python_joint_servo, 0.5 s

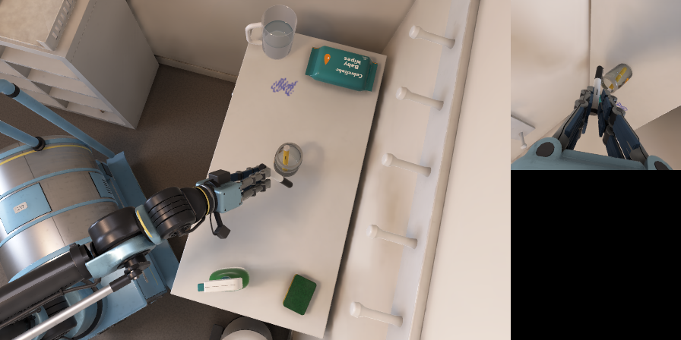R joints -92 -4 104 -3 38 -47, 245 692 1051, 0 79 -62, -64 -47 -60, 16. Camera 387 601 1934, -18 10 -98, 49 87 0
arm.servo_j([-1.604, -0.069, 1.814, -0.056, 0.668, -0.816])
arm.gripper.move(0.016)

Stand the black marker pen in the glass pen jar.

arm.servo_j([-1.574, 0.010, 1.758, 0.184, 0.728, -0.467])
arm.gripper.move(0.001)
